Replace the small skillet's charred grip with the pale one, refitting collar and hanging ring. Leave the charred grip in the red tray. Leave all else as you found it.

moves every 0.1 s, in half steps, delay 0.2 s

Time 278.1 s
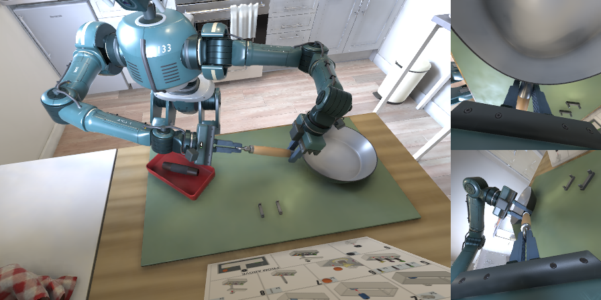C552 R505622347596527504482576438005e382591367 L544636350472596499506500400026e568596424

R502502501586522506537
R501502503516504503500
R501502503442482498500
R500500500406472495500
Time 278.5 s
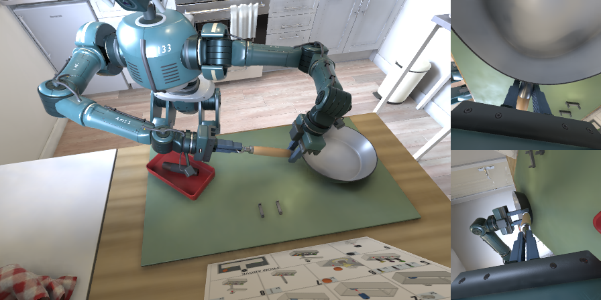C552 R505621347596527504473596507008e384586368 L544636350473596499506500400026e568596424

R499500497398472494500
R498498499399472492500
R500500500399472492500
R500500500398472494500
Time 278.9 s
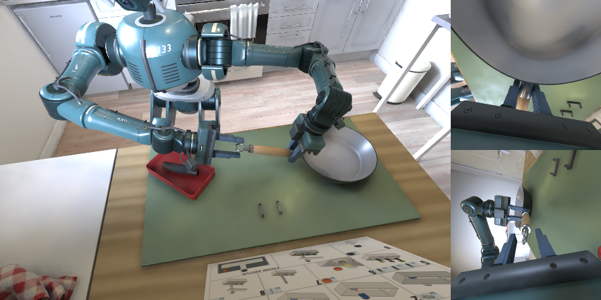C552 R505622347596528504478584450042e383589367 L544636351472596499505500400026e568596424

R500500500400472495500
R499500502401472493500
R498500499401472493500e500524500
R498500499398472494500
